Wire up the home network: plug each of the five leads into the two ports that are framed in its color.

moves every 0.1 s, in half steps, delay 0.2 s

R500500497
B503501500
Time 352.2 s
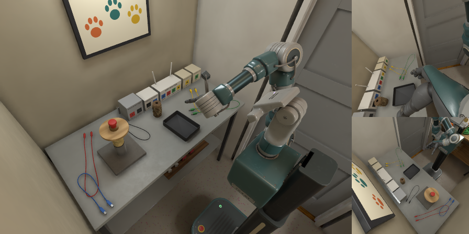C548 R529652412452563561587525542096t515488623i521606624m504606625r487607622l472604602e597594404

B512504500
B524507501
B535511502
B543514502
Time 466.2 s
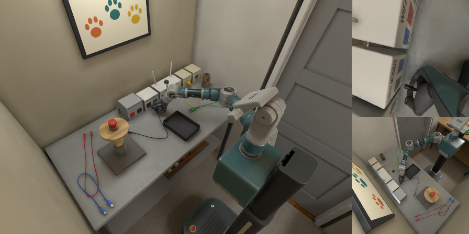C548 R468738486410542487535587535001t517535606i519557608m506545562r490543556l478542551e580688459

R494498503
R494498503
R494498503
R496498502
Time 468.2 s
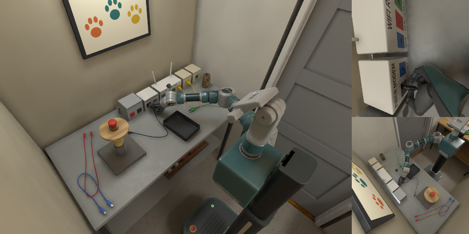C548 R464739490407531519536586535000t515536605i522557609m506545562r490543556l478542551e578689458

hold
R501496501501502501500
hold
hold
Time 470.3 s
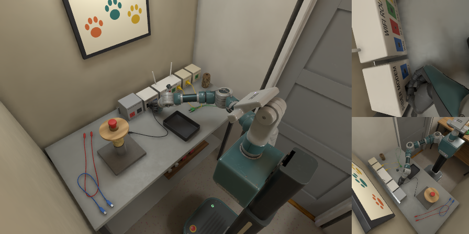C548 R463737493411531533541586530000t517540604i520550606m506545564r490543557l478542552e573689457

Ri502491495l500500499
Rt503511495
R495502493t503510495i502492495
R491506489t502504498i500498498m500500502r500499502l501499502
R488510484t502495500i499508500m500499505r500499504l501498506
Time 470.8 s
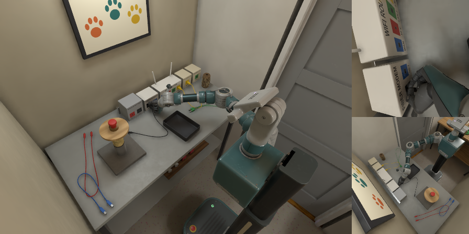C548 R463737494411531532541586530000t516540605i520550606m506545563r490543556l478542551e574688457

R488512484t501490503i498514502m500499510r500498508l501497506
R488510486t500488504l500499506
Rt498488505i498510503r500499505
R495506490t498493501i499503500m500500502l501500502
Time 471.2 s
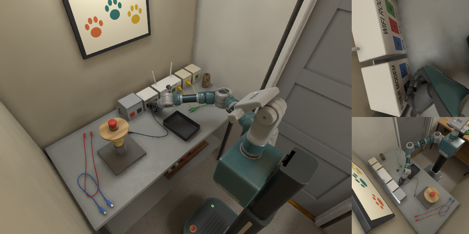C548 R463738492411531533541586530000t519538604i519556606m506543568r490541560l479539556e573689457

R508500488t499500499m500500502r500500502l501500501
R518498484t500502499
R520498481
R518498481
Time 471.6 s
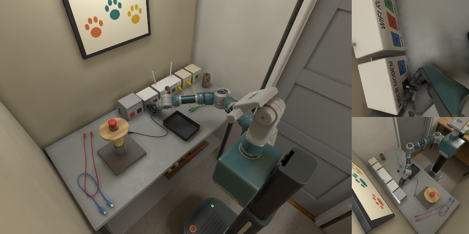C548 R461739490411531532541586530012t517527607i518564608m506543574r490540565l479539559e572689457

R515500481i500499500
R513500482
hold
R503498494
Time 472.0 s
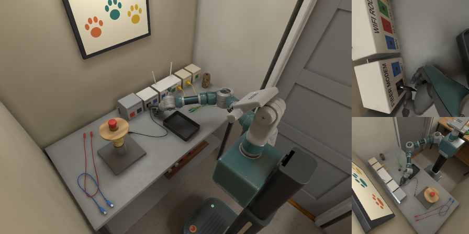C548 R465739487411531532541586530010t517529607i518565608m506543574r490540566l479539559e576690458

hold
hold
R501500493
R499502489t500502500i500497500
Rt500505500i500495500
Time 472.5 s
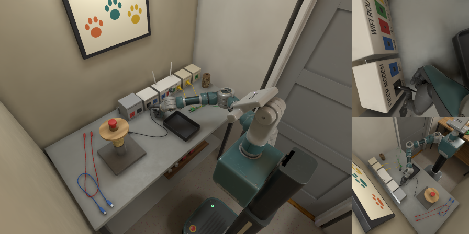C548 R466739486411531532541586530009t517530607i518564608m506543574r490540566l479539559e577690458

hold
Ri500495500
Rt500502500i500495500
Ri501495500
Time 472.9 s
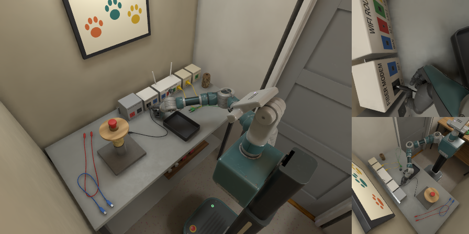C548 R466739485411531532541586530003t517534607i518560608m506543574r490540566l479539559e577690458

Rt500502500i501495500
Rt500503500i501495500
Rt500503500
Rt500503499
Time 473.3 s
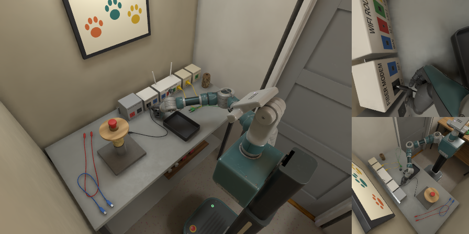C548 R466739485411531532541586530000t517536607i519554608m506543574r490540566l479539559e577690458

Rt500504499
Rt500505499
Ri500499499
Rt500502499i500497498m500500499r500500499
Rm500500497r500500497l500500498
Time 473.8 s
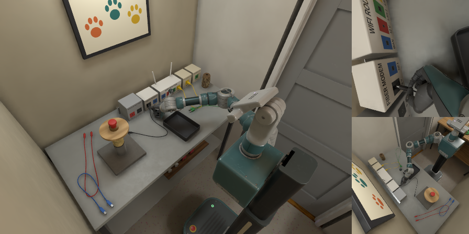C548 R466739485411531532541586530000t517540607i519552609m506543574r490540566l479539559e577690458

Rt501501498l500500497
R499498499m500500497r500500497
R496498502t501502499m500500497r500500497l500501498
R494496500m500500497r500501498
R496496502l500501499
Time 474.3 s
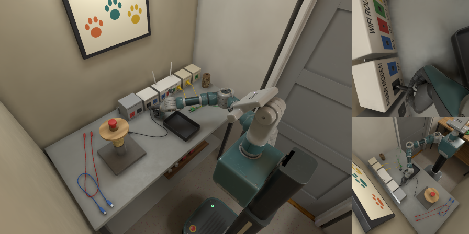C548 R466739485411531532541586530000t517540606i519551608m507544571r490540563l479539557e577690458

R496496504
R497496506
R499494504
R500494506
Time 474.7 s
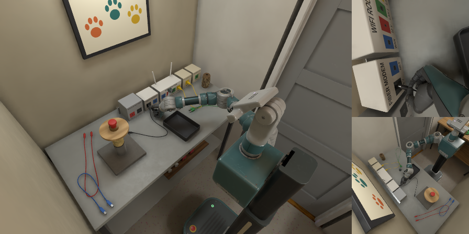C548 R465739486411531532541586530000t517540606i519551608m507544569r490541561l478540555e576690458

R499494507t500502499
R499496507
hold
hold
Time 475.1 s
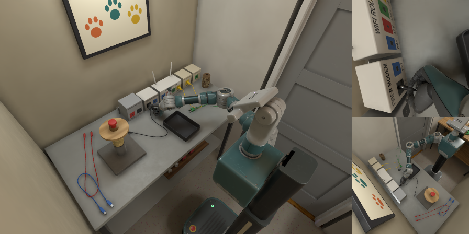C548 R465738488411531532541586530000t517540606i519551608m507544569r490541561l478540555e576689458

Rt501501499i501498499
hold
hold
R500500503i500499499
R500500508
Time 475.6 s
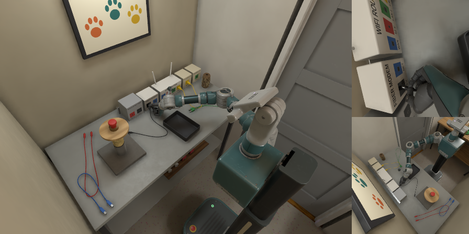C548 R465738488411531532541586530000t518539606i520551608m507544569r490541561l478540555e576689458

R500500508
hold
hold
hold
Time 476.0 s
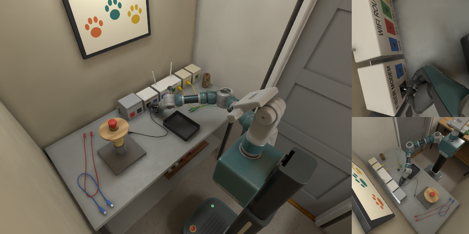C548 R465738490411531532541586530000t518539606i520551608m507544569r490541561l478540555e576689458

R500500503i500498499
R500500508t500502499
R502500507
hold
hold
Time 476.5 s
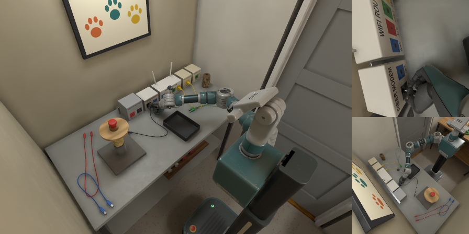C548 R465738492411531532541586530000t518539606i519551608m507544568r490541561l478540555e576689458

R500498497
hold
hold
R496498502
R492498503
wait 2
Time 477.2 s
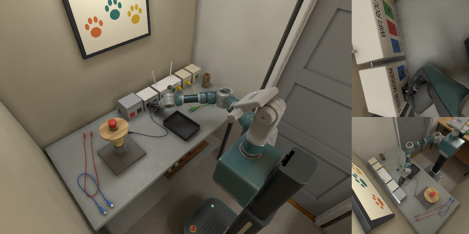C548 R465738492411531532541586530000t517539606i519551608m507544568r490541561l478540555e575689458

hold
R497500492t500501499i500499499
R491502486t500499500i500502500m500500501r500500501l501500501
R489502485t500493500i499509500m500500502r500500502l500500502
R491502489t500490501i499513500
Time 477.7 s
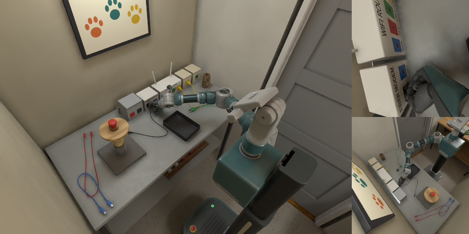C548 R464738493411531532541586530000t517539606i519551608m507544568r490541561l478540555e574689457

Rt500490501i498511500m500500502r499500502l500500502
R501498496t500495500m500500502r499500502
R507498493t500499500m500500504r500500502
R512498487l500499501
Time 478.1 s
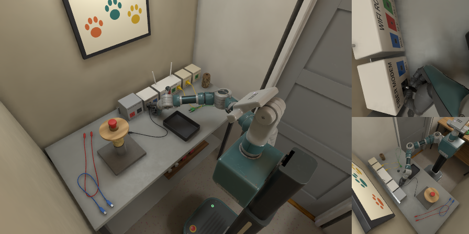C548 R462739491411531532541586530008t517531606i518563608m507543571r490541563l478540557e573690457

R515500484r500499501
R515500484i500499500r500499501
R513500482l501500501
R512498484
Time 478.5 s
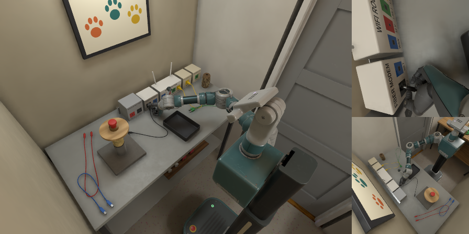C548 R464739489411531532541586530010t517530606i517565608m507543574r490541565l478539559e575690457

R508498488
hold
hold
hold
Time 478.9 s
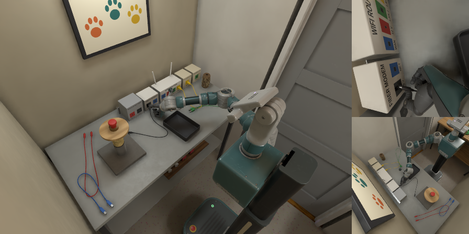C548 R466739486411531532541586530009t517530606i518564608m507543574r490540566l479539560e577690458

hold
Rt500503500i500497500
Rt500505500i501495500
hold
Ri501495500
Rt500502500i500495500
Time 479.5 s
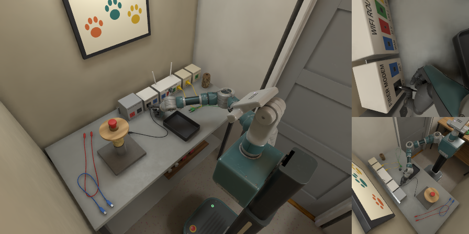C548 R466739486411531532541586530004t517533606i518561608m507543574r490540566l479539560e577690458

Ri500495500
Rt500502500i500495500
Rt500503500i501495500
Rt500503500
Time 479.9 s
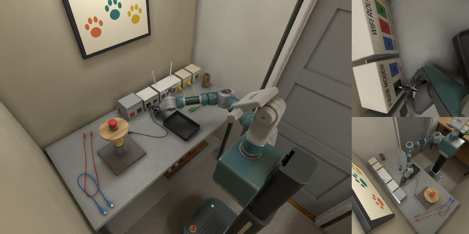C548 R466739486411531532541586530000t517535606i519556608m507543574r490540566l479539560e577690458

Rt500503500
Rt500504500
Rt500505500
Rt500500499i500499499
Rt500502498i500497498m500500498r500500498l500500499
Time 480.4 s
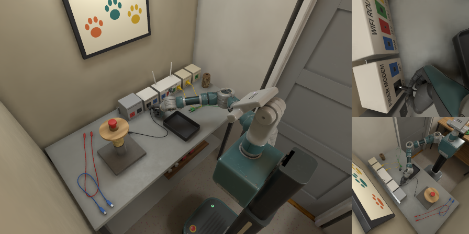C548 R466739486411531532541586530000t517539607i519551608m507543574r490540566l479539560e577690458

Rm500500497r500500497l500500497
Rr500500498l500500498
Rt501499500i500502500
Rt500492500i499510500m499500501r500500501l500500501
Rt500488501i498515500m499500502r500500502l500500502
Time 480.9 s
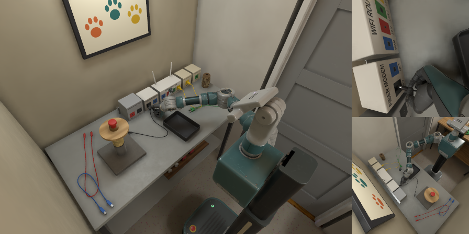C548 R466739486411531532541586530000t517540606i519551608m507544572r490540564l479540558e577690458

Rt500489501i498513500
Rm500500502
Rt500498500r500500501
Rt500499499i500502500
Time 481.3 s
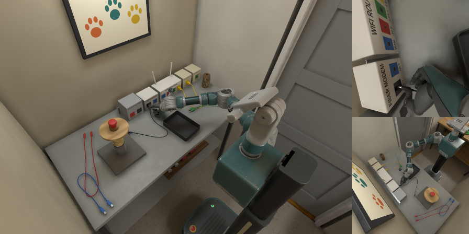C548 R466739486411531532541586530010t517529607i518564608m506543573r490540565l479539559e577690458

R500500497501500499500
R497502500508502497500
R494504500515504495500
R492504500518506495500
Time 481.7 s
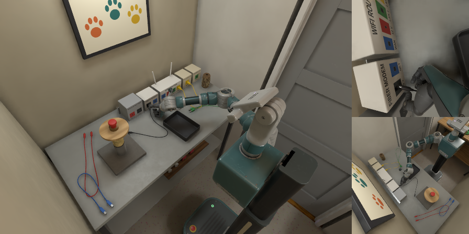C548 R466739486411532532542586530013t518527606i517567608m506543574r490540566l479539559e577690458

R490504502520506496500
R492504500518504498500
R493504499517504496500
R496504499513504498500
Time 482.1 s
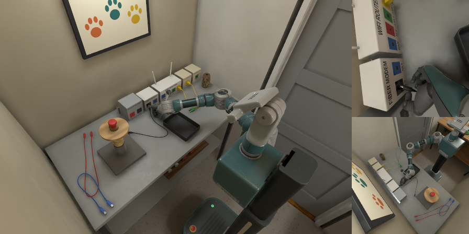C548 R465739487413530540546579540014t518527606i518567608m506543575r490540566l479539559e573690457

Ri499501500
R499502499
hold
R500502497500500500500r500501500
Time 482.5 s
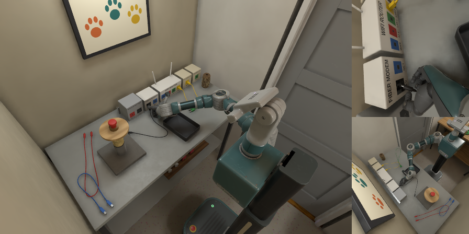C548 R464740487415529543548576544014t518527606i517567608m506543575r490540566l479539559e570691455

R498500496502504489500
R498498496505508477500
R495498493507508471500i500499500r499501501
R496500496507508471500
R494502497506508473500
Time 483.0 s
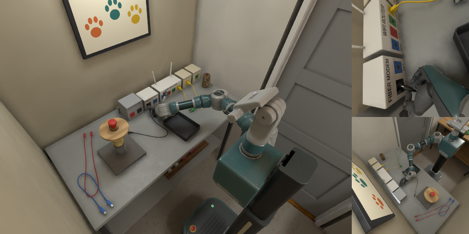C548 R464740487419536546556571544014t518527606i517568608m506543575r490540566l479539559e566690454

R493502499504508474500r500499500
R493502499503508479500
R493504499503506484500
hold
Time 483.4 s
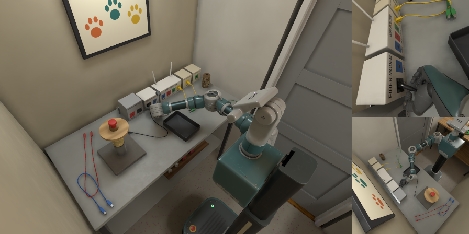C548 R463741488430549552571556543014t518527606i517567608m506543575r490541566l478540559e556687449

R497502497
hold
Rl501499500
hold
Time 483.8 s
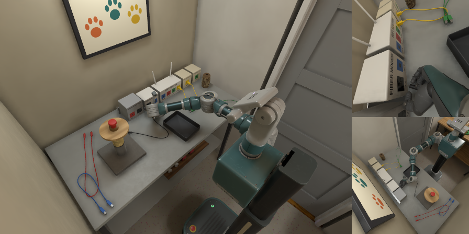C548 R462742488435553555576550541014t518527606i517567608m506543575r490540566l479539559e552687447

hold
R504492493501498493500t500501500i500498499
R507486490499494486500t500505499i501495498m500500498r500501498l500501499
R508484488497492476500t501509497i502491496m500500497r500500497l500500498
R508488491497490470500t500500501i500501501m500500501r500501500l500500501
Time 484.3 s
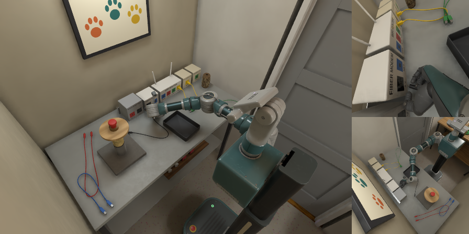C548 R462742488436554554577549542014t518527606i517567608m506543575r490540566l479539559e551687446

R505490488497488468500m500500502l500500501
R507494490497488465500t499495502i499505502r500500502
R507496490497488465500r500500501
R507500490497488468500
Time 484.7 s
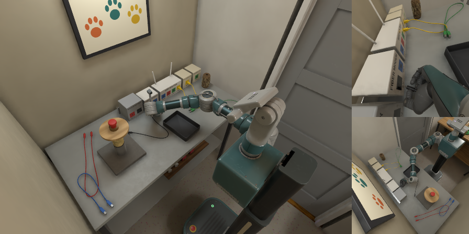C548 R464740486445568548582534547009t518530606i518565607m506543574r490540565l479539559e549684445

R505502491497488468500
R504504490497488468500
R504506490499490469500
R504508493497492473500
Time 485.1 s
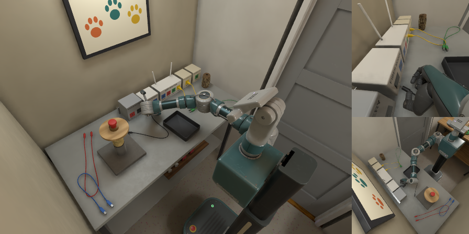C548 R466741484459581542583514554012t517528607i518566607m506543575r490540566l479539559e544682441

R503504494498494485500
hold
hold
hold
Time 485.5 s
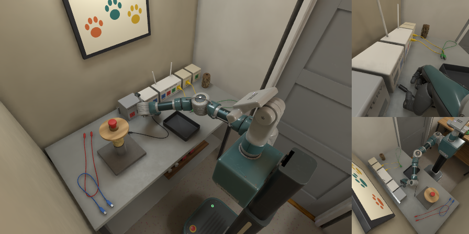C548 R467742483472588538581500559012t517528607i518566607m506543575r490540566l479539559e539682437

hold
R500502500
R497506503
R496508504501498499500
R497506506
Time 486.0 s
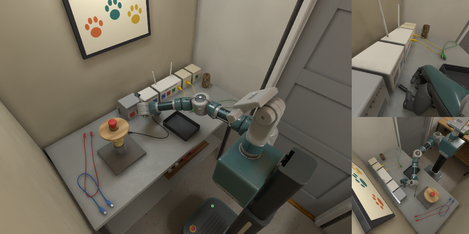C548 R467742483472588538581500559012t517528607i518566607m506543575r490540566l479539559e539682437

R497506506500498500500
R496506504
R496506504
R496504504501498501500
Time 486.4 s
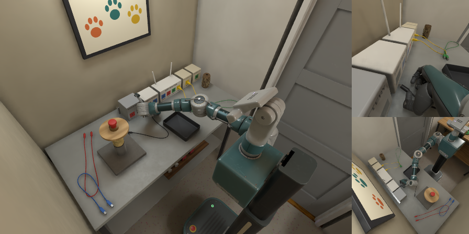C548 R466744485472588538580499560012t517528607i518566607m506543575r490540566l479539559e538684435

R499506504
R499508504500498500500
R499508501
R500508500
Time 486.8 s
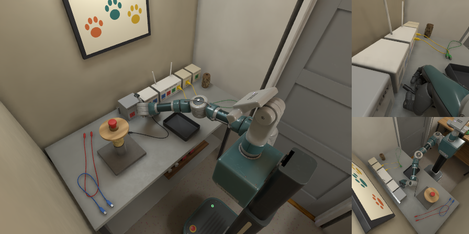C548 R465745486471588538580500561012t517528607i518566607m506543575r490540566l479539559e537685434

R500510500
R500510500
R500506497
R501504499e494514492
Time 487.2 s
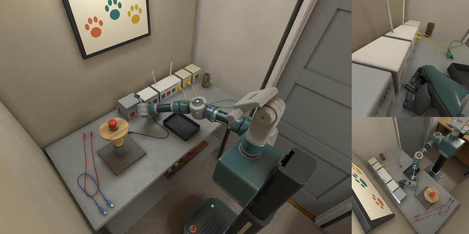C548 R465748487471588537579500561012t517528607i518566607m506543575r490540566l479539559e536686433

R501498499e497502494
hold
hold
hold
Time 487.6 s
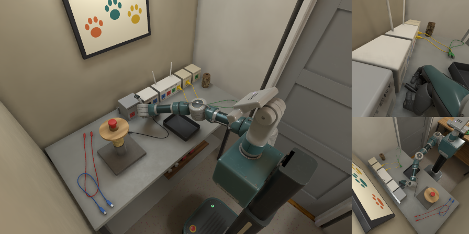C548 R465749487471588537579500561012t517528606i518566607m506543575r490540566l479539559e536687432

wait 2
R503500497
Rt500503500i500498500
Rt500505500i500496500
Ri500496500
Ri500495500
Ri501496500
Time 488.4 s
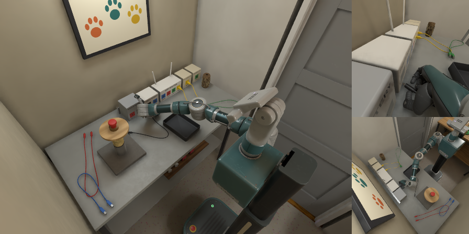C548 R465749487471588537579500561010t517529606i518565607m506543575r490540566l479539559e536687432

Rt500501500i501495500
Rt500502500i501495500
Rt500503500i500498500
Rt500502498i500498498m500500499r500500499
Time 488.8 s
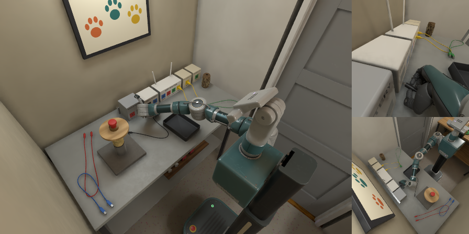C548 R465749487471588537579500561004t518533606i519560608m506543575r490540566l479539559e536687432

Rt501507496i501494496m500500497r500500497l500500498
Rt501508495i502492495l501500497
Rt501504498i501496498m500500497r500500497
Rt500503500i500496499m500500497r500500497l501501497
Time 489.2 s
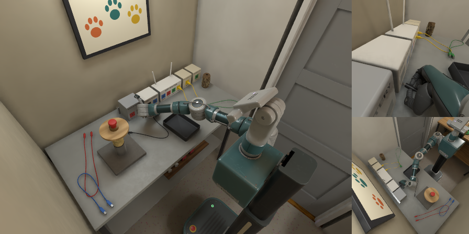C548 R465749488471588537579500561001t518534605i519558607m506543573r490540565l478539559e536687432

Rm500500497r500500497
Rm500500497r500500497l500500498
R503498497t501506498i501494498m500500497r500501497l500500498
R512492489496502507500t502509495i502491495m500500497l500501498
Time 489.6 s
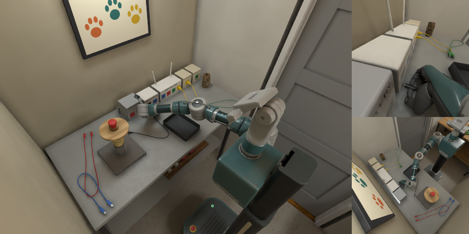C548 R465749488471588537579500561001t517535606i519557607m506543569r490540561l479540555e536687432

R521484486491504516500t502510495i502490495m500500497r500501498l500501498e549492550
R516484501486506525500t502512495i502489494m500500497r500501498l500501498
R501490514482506529500t502513494i502487492m500501498
R494490513480502531500m500501498r500501498
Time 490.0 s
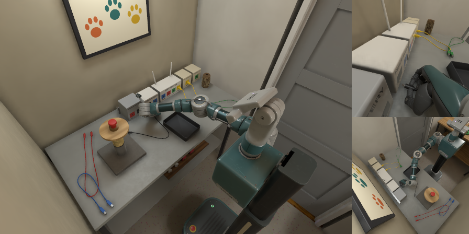C548 R467747486467588535580506560000t518535605i519557608m506544566r490541558l479541553e541685438

R497480503480496531500t501509496i501490494l500501499
R504468487479488529500m500501499r499501499
R510460474477484528500r499501499
R514458467477480525500
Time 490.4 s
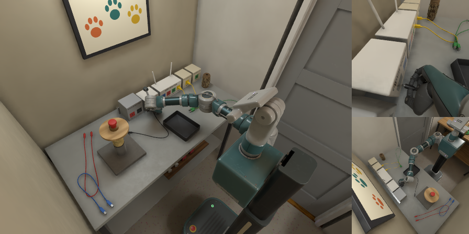C548 R466745488449583524577531556000t517536606i520557608m506545563r490542556l478541551e550685446

R517456467477480522500t503512494i503488492r500501500
R517460472476484524500t503514493i503486491
R517468481473490524500t503516491i504484489
R519478491471496525500t503518490i504482488
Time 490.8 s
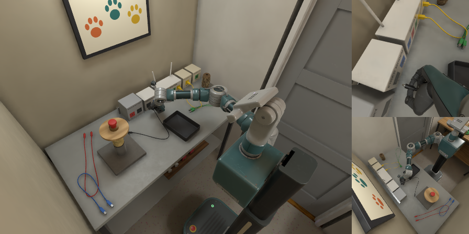C548 R468736482432573503561554557000t517536606i518557608m506545563r490543556l478542551e566683455

R517486499471500525500t502514493i503485491r500500499
R513502506473502527500t502510496i502490494m500500499
R509520511474504525500t502509496
R503538511481504518500
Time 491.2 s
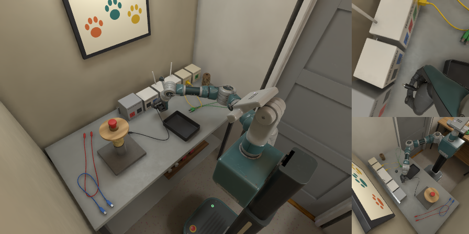C548 R471730479420558487547575546000t517536606i519556608m506545563r490543556l478542551e578685459

R496544510491502510500
R496530504m500500501
R497510500
hold
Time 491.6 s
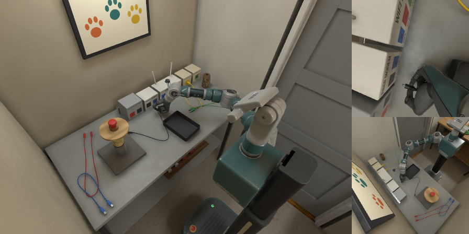C548 R472737482412545482537586534000t517535606i518556608m506545562r490543555l478542551e583693459

hold
R493500502500502500500
R486500509501504501500
R482500511
